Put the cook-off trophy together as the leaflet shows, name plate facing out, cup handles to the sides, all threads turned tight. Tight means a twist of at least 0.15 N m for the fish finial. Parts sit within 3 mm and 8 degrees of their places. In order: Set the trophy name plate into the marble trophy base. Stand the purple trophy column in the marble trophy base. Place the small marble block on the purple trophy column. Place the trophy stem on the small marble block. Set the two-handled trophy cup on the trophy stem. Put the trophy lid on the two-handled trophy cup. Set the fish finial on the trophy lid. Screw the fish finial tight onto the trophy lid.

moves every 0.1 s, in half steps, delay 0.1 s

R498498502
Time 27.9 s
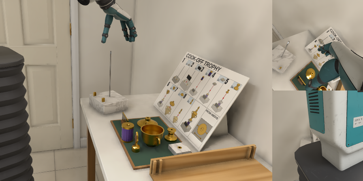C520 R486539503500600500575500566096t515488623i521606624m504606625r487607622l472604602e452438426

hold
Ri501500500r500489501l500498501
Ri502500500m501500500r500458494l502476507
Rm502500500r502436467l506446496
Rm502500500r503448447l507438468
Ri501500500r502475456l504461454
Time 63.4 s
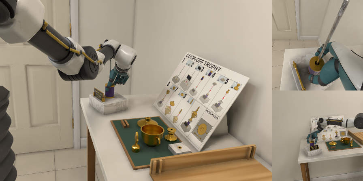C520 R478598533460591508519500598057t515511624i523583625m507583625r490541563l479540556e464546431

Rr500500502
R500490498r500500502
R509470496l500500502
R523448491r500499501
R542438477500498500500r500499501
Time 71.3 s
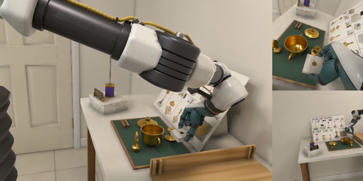C520 R549600444469595494482500598032t515514624i514579625m506543567r491540559l479540554e519526371

R466414572498518502500
R459428583498522502500
R455434591500524502500m500501498r499501499l500501499
R453434590500526500500
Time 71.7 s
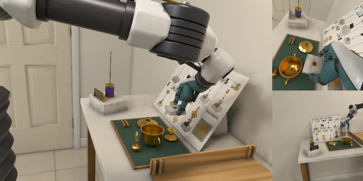C520 R542585459467594496494502600032t515514624i514579625m506543565r491541557l479541552e522513371

R450434589500528500500
R447434584500528500500m500501499r500502499l500500499
R443434584500530500500
R441436581500532500500
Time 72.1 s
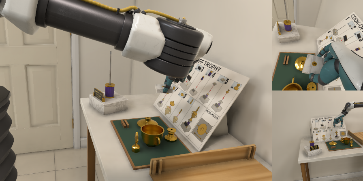C520 R533573476467594502512502599033t515514624i514579625m506545563r490542556l478542551e521520374

R437434580502534498500
R436436578502534498500
R432436575502536498500t501529493
R428438574500536498500
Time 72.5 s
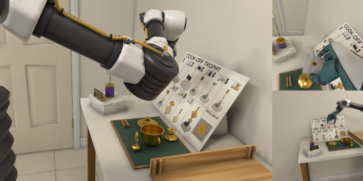C520 R521560492468594510535502594033t515514624i514579625m506545563r490543556l478541551e512536386

R424440573500538498500
R420444573500540498500
R417452572500542498500
R415460569500540498500
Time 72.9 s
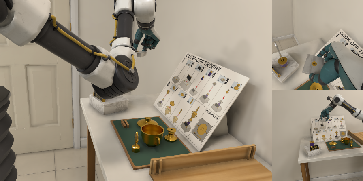C520 R506549508473594519558501581033t515514624i514579625m506545563r490543556l478541551e492548410

R416472565500540498500
R417482561498540498500
R419502560498540498500t500529494i505470493
R424516557498538498500
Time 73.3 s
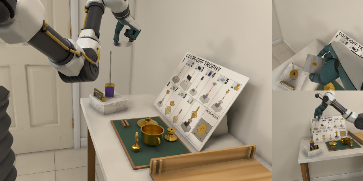C520 R490544522479594526579500562033t515514624i514579625m506545563r490543556l478541551e465547430

R436524547498532498500
R454520533500524498500
R474512517500514498500t504530494
hold
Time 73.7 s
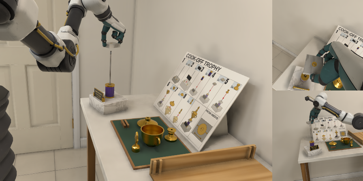C520 R479548531486595529590500545033t512514624i517579626m506545563r490543556l478541551e448542437

hold
hold
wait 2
R498496498t505530493
R501496496
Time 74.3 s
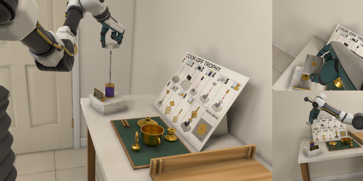C520 R479549531486595529590500544033t513514624i517579626m506545563r490543556l478541551e446542437

R501496496
hold
hold
R498498498
R498502500
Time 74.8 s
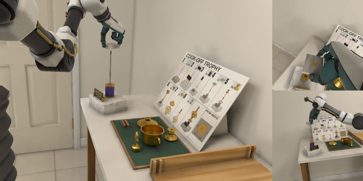C520 R479549531486595529590500544033t515514624i517579626m506545563r490543556l478541551e447542437

R500506500502502502500
R500506500
R500506498
R498508498t504530493i501471493
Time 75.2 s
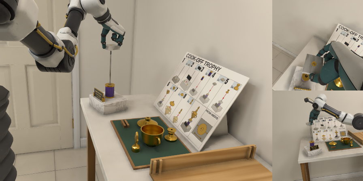C520 R479551531485594530590500543033t515514624i517579626m506545563r490543556l478541551e447543437

R498508498
R498508498
R498506498
R498506498
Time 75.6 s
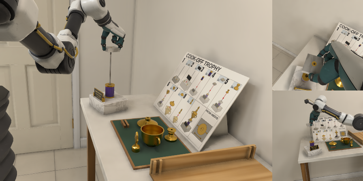C520 R479553532485594530590500543033t517514624i514579625m506545563r490543556l478541551e447544436

R497506497
R497506497
R497504497
Rt500530493
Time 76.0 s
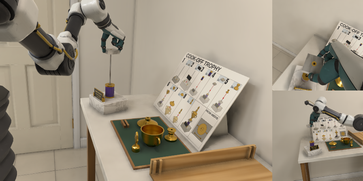C520 R479555531485594530590500543033t517514624i514579625m506545563r490543556l478541551e447545435

hold
hold
R498518498
R498542498
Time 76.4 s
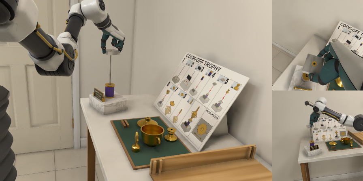C520 R479556531485594530590500543033t517514624i514579625m506545563r490543556l478541551e447545435

R499564496
R498566498t500530493
R498570498
R497568497
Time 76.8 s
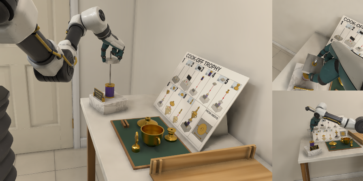C520 R480567531485594529590501543033t517514624i514579625m506545563r490543556l478541551e447549432

R497570497
R498566498t499530493i505470493
R498560498
R499550496
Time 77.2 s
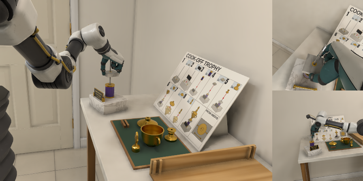C520 R479582532485594530590501543033t515514624i514579625m506545563r490543556l478541551e447553429

R497538495
R498524498
R498510498
Rt503529494
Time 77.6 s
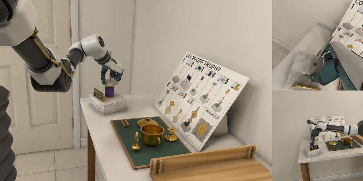C520 R479591531485594530590501543033t513514624i516579626m506545563r490543556l478541551e446555428

hold
hold
Rt501515498i500485498
Rt499500500i500501500
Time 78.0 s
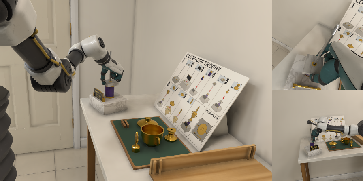C520 R479591531485594530590501543033t514514624i516579626m506545563r490543556l478541551e447555428

Rt499498500i500502500
Rt500496500i501504500
Rt500489499i500510500m500499503r500499502l500499501
Rt501489500i499512500m500499506r500497503l501497503
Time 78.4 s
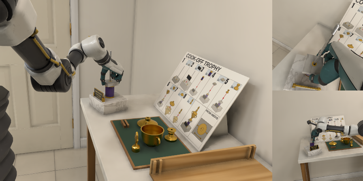C520 R480591531485594530590501543037t513511624i516582626m506545563r490543556l478541551e447555427

Rt501493500i499506500r500499505l501498505
Rt501499500m500500506r500499503
Rm500500506r500500502
Rr500501504l500501503
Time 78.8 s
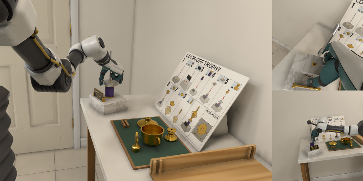C520 R480591531485594530590500543051t514502624i516591626m506544569r490541560l479539555e447555427

R499482494r500500504
R503458486m500500501l500500503
R518442473500496500500
R538442459502488500500r500499501
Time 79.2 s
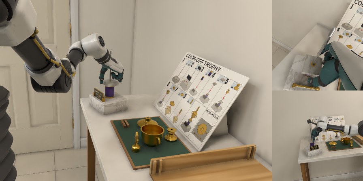C520 R480588531485594530590500543050t515503624i516591626m506544574r490541564l478540558e447555427

R559458447503476503500r500499501
R575480441503468505500
R583496439505462505500r500500501
R586502435505460505500
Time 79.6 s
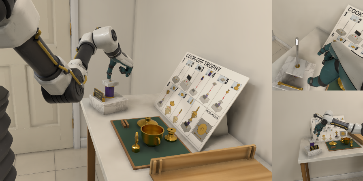C520 R490580521480594529584501555049t515503624i516591626m506544574r490540566l478539559e459560419

R585504433505460505500
R585504431505460507500
R586504427504460509500
R586504425504462509500
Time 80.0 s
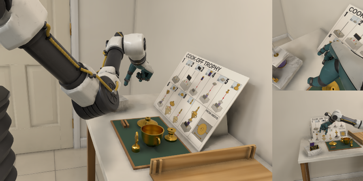C520 R507582508469592525566502576049t515503624i515591626m506544574r490540566l478539559e484560402

R585508421504464509500
R583510420504468509500
R582512418504470509500
R580516417505474507500
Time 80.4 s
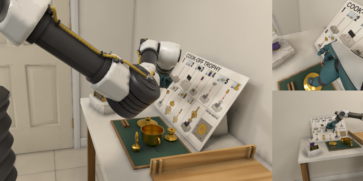C520 R524584493458589518544503590049t515503624i515591626m506544574r490540566l478539559e506546386

R578520417505476507500
R574526416503480507500
R570530417503482507500
R565534418503486505500
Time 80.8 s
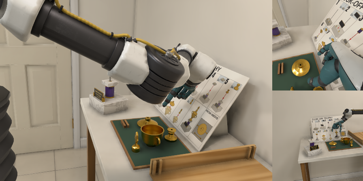C520 R540589477452587512528502596049t515503624i515591626m506544574r490540566l478539559e515534380

R555532428503488503500
R543528444504492501500
R522518464
R504506482500498500500
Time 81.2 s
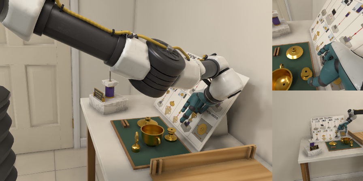C520 R552596463448585511521500598049t515503624i515591626m506544574r490540566l478539559e514533384

hold
R495496497
hold
hold
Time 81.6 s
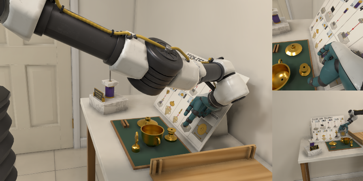C520 R553598461448585510520500598049t515503624i515591626m506544574r490540566l478539559e514533386

hold
hold
R493492496
R490492498
hold
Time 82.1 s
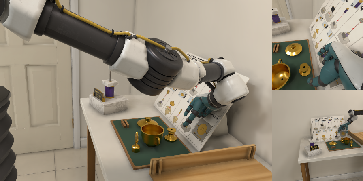C520 R553597461448585510520500598049t515503624i515591626m506544574r490540566l478539559e514533386

hold
R495494497
hold
R492496498t500506501i499496500
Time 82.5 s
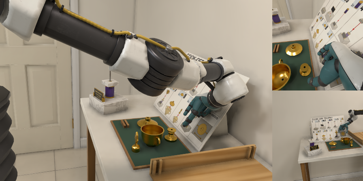C520 R553597461448585510520500598049t515503624i515591626m506544574r490540566l478539559e514533385

R485510501t500513501i499489500
R475528501i500489500
R467542503t500509500i500490500
R462548504t501507499i501491499r500500499
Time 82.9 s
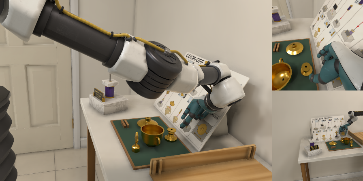C520 R551601461448585510520500598033t515514625i515581626m506544574r490540566l478539559e513534385

R462548504t500499500i500497500r499500500
R466544505t501505499i501492499r500500499
R471534502t500499500i500502500r500500501
R477524501
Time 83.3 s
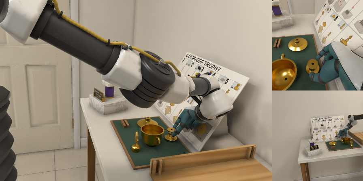C520 R544611462448585510520500598025t515518624i516573625m506544574r490540566l478539559e510540385

R486510499
hold
hold
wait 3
R498496500
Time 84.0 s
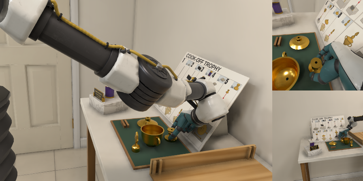C520 R543614463448585510520500598028t515517625i515577625m506544574r490540567l478539559e509542385

hold
hold
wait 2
Rt500506500i500496500
hold
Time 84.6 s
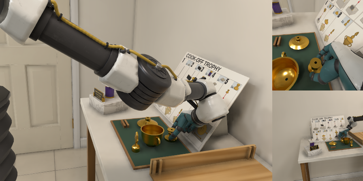C520 R543614463448585510520500598028t515517625i515577625m506544574r490540567l478539559e509542386

Ri500496500
Rt500505500i500496500
Rt500504500i500496500
Rt500504500i500496500
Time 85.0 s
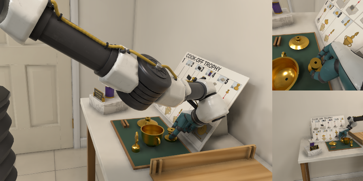C520 R543614463448585510520500598020t515523625i516572625m506544574r490540567l478539559e509542386

Rt500505500i500496500
Rt500505500i500496500
Rt500505500i500496500
Rt500505500i500496500
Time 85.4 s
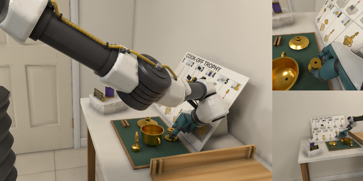C520 R543614463448585510520500598012t515529625i516568625m506544574r490540567l478539559e509542386

Rt500505500i500496500
Rt500500499i500496500
Rt500506498i500495499r500500499
Rt501513495i501488496m500500497r500500497l501500498
